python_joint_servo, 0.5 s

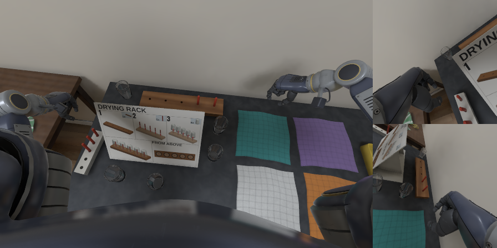R joints 71 69 -91 83 97 -60 -52, 494 -300 252, 0 -1 -100, 57 82 0, 14, tips 15 26 124, 15 68 126, 6 44 74, -10 40 66, -21 39 59. L joints 107 36 -73 99 46 -75 -23, 373 481 223, -7 4 -100, -100 -6 7, 13, tips 15 -27 124, 15 -66 125, 6 -44 74, -10 -40 66, -22 -39 60. Torso joints 761. Base. Head 6 64. Camera 94 6 801, 43 4 -90, 10 -99 0
right.servo_j([1.247, 1.204, -1.596, 1.441, 1.696, -1.054, -0.906])
right.gripper.move(0.014)
right.move_thumb(0.015, 0.026, 0.124)
right.move_index(0.015, 0.068, 0.126)
right.move_middle(0.006, 0.044, 0.074)
right.move_ring(-0.010, 0.040, 0.066)
right.move_little(-0.021, 0.039, 0.059)
left.servo_j([1.862, 0.623, -1.266, 1.720, 0.805, -1.317, -0.402])
left.gripper.move(0.013)
left.move_thumb(0.015, -0.027, 0.124)
left.move_index(0.015, -0.066, 0.125)
left.move_middle(0.006, -0.044, 0.074)
left.move_ring(-0.010, -0.040, 0.066)
left.move_little(-0.022, -0.039, 0.060)
torso.move(0.761)
base.move(0.000, 0.000, 0.000)
head.move(0.101, 1.120)

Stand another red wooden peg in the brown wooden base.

right.servo_j([1.247, 1.204, -1.596, 1.442, 1.696, -1.054, -0.905])
right.move_thumb(0.015, 0.026, 0.125)
right.move_index(0.015, 0.067, 0.126)
right.move_little(-0.022, 0.039, 0.059)
left.servo_j([1.861, 0.214, -0.962, 1.890, 0.387, -1.476, -0.467])
left.move_thumb(0.015, -0.026, 0.125)
left.move_middle(0.006, -0.044, 0.073)
head.move(0.101, 1.119)
